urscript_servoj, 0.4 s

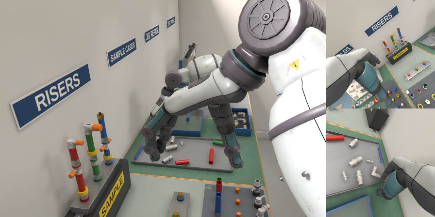R joints 117 39 -105 62 105 -53 -38, 927 -312 76, 0 -27 -96, 59 78 -22, 11, tips 21 36 153, 23 80 155, 9 54 93. L joints 89 70 -20 119 78 -106 35, 584 418 445, 0 0 -100, -100 0 0, 119, tips 22 14 152, 30 -130 154, 6 -130 154. Torso joints 458. Base. Camera 494 798 714, 33 -85 -41, -94 -33 -6
servoj([2.0431, 0.6807, -1.8313, 1.0860, 1.8330, -0.9294, -0.6626]) # right
rq_move(232) # right
set_thumb([0.021, 0.036, 0.153]) # right
set_index([0.023, 0.080, 0.155]) # right
set_middle([0.009, 0.054, 0.093]) # right
servoj([1.5605, 1.2150, -0.3447, 2.0700, 1.3566, -1.8491, 0.6128]) # left
rq_move(0) # left
set_thumb([0.022, 0.014, 0.152]) # left
set_index([0.030, -0.130, 0.154]) # left
set_middle([0.006, -0.130, 0.154]) # left
set_torso([0.458])
set_base([0.000, 0.000, 0.0000])

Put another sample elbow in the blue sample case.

servoj([1.9891, 0.5038, -1.7922, 0.8012, 1.9193, -0.9920, -0.8950]) # right
set_middle([0.008, 0.054, 0.092]) # right
servoj([1.5647, 1.2139, -0.3430, 2.0720, 1.3593, -1.8519, 0.6162]) # left
set_base([0.000, 0.000, -0.0001])
